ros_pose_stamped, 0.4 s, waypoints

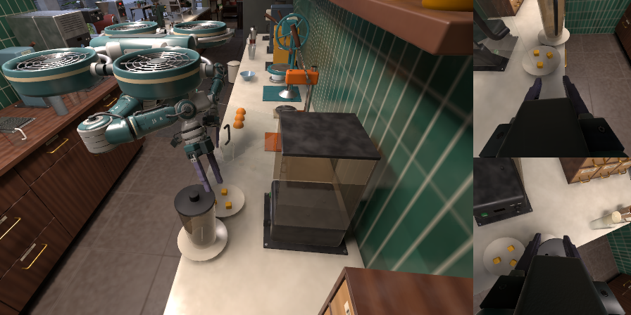R 287 -409 299, 35 -37 -86, -43 -88 21, 46. L 194 -36 167, 10 -79 -60, -99 -12 0, 44. Camera 424 -892 798, -10 77 -63, 99 11 -3
right_pose: {position: {x: 0.2871, y: -0.4090, z: 0.2994}, orientation: {x: 0.945, y: -0.192, z: 0.217, w: 0.153}}
right_gripper: {position: 0.0459}
left_pose: {position: {x: 0.1939, y: -0.0358, z: 0.1671}, orientation: {x: 0.671, y: -0.592, z: 0.333, w: 0.297}}
left_gripper: {position: 0.0440}

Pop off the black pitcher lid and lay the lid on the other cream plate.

right_pose: {position: {x: 0.2149, y: -0.4098, z: 0.2826}, orientation: {x: 0.929, y: -0.339, z: 0.140, w: 0.050}}
left_pose: {position: {x: 0.1938, y: -0.0360, z: 0.1672}, orientation: {x: 0.671, y: -0.592, z: 0.333, w: 0.297}}
